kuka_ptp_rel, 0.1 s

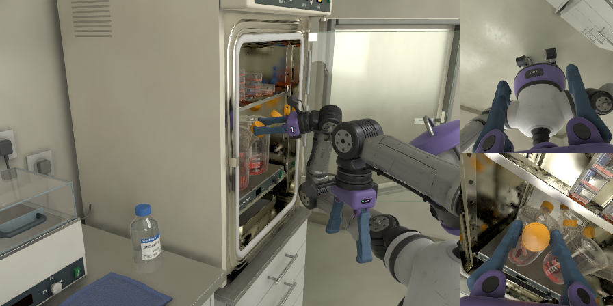R joints 59 83 20 120 -126 108 -163, 301 -571 321, 82 -55 -16, -52 -83 20, 50. L joints 150 2 -98 77 -30 99 -104, 304 -52 208, 0 0 -100, 0 -100 0, 100. Torso joints 39. Camera 710 555 607, -25 -92 -30, -96 27 -1

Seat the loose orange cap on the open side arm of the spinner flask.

R: PTP_REL {A1 -1.16, A2 -0.40, A3 1.19, A4 0.27, A5 -0.30, A6 0.13, A7 -0.15}
R: GRIP(30.0)
L: PTP_REL {A1 0.00, A2 0.03, A3 0.00, A4 0.07, A5 0.00, A6 -0.04, A7 0.02}
